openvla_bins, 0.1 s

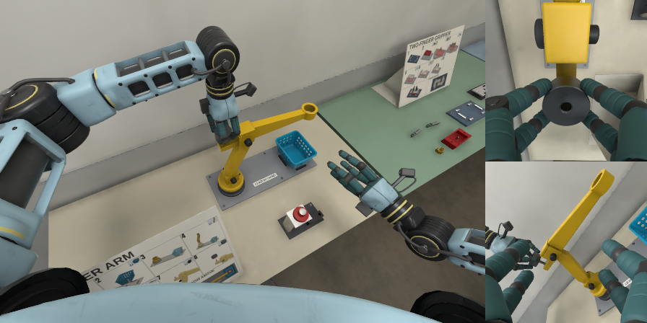R 245 10 518, -58 -64 50, 45 27 85, 73, tips 18 -45 131, 19 45 131, -19 45 131, -19 -45 131. L -53 -81 562, -3 55 83, 46 75 -48, 28, tips 19 22 130, 19 -22 131, -19 -22 131, -19 22 130. Base. Head 3 57. Camera 764, 0 -54 -84

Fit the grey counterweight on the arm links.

128 128 128 128 128 128 168 128 128 128 128 128 128 128 128 128 128 128 128 128 129 129 128 128 128 29 128 128 128 128 128 128 128 128 128 128 128 128 128 128 128 128 128
